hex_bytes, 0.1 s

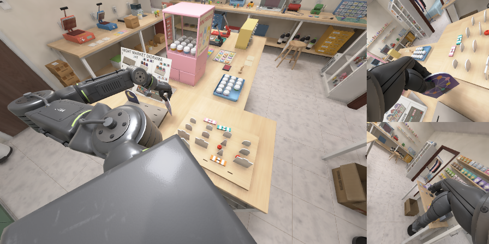R 550 161 -133, 32 92 21, 77 -39 50, 81, tips 13 -10 103, 18 89 104, 3 90 105, -11 90 102, -24 88 86. L -85 450 486, 8 100 3, -87 9 -49, 0, tips 13 -30 105, 21 -42 106, 6 -43 106, -9 -35 50, -18 -34 45. Base. Head 57 54. Camera 1473, 0 80 59, 100 0 0

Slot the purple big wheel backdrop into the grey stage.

8008008008008008000008008008008008008008008008008008008008008008006E58028387F87EA66FFFF800800800800800800800800800800800800800800800800800800800800
